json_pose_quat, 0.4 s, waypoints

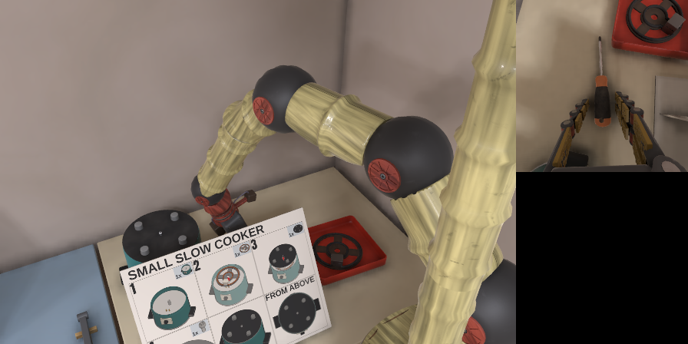R 663 61 28, 3 -34 -94, -100 -9 0, 55. Base. Camera -181 456 976, 71 -37 -59, -48 -87 -4
{"arm": {"position": [0.663, 0.061, 0.028], "rotation": [0.118, 0.728, -0.663, 0.130], "gripper": 0.055}, "base": [0.000, 0.000, 0.000]}

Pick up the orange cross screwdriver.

{"arm": {"rotation": [0.115, 0.731, -0.659, 0.131], "gripper": 0.030}}
